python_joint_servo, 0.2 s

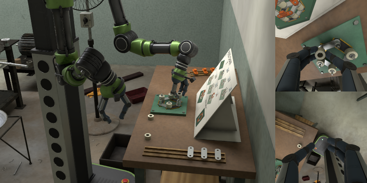R joints 43 -6 129 43 -110 116, 360 -386 197, 0 0 -100, -77 -64 0, 33, tips 0 -26 145, 12 24 146, -12 24 146. L joints -9 8 90 30 -108 86, 474 127 60, -3 18 -98, -38 -91 -16, 18, tips 0 17 145, 12 -17 146, -12 -18 146. Torso joints 756. Base. Camera 825 -1350 820, -32 84 -44, 94 35 -3
right.servo_j([0.753, -0.111, 2.243, 0.746, -1.916, 2.031])
right.gripper.move(0.033)
right.move_thumb(0.000, -0.026, 0.145)
right.move_index(0.012, 0.024, 0.146)
right.move_middle(-0.012, 0.024, 0.146)
left.servo_j([-0.163, 0.132, 1.579, 0.531, -1.884, 1.500])
left.gripper.move(0.018)
left.move_thumb(0.000, 0.017, 0.145)
left.move_index(0.012, -0.017, 0.146)
left.move_middle(-0.012, -0.018, 0.146)
torso.move(0.756)
base.move(0.000, 0.000, 0.000)

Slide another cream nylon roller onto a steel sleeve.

right.gripper.move(0.032)
right.move_thumb(0.000, -0.025, 0.145)
left.servo_j([-0.107, 0.114, 1.580, 0.614, -1.871, 1.439])
left.gripper.move(0.003)
left.move_thumb(0.000, 0.008, 0.142)
left.move_index(0.012, -0.009, 0.144)
left.move_middle(-0.012, -0.011, 0.144)
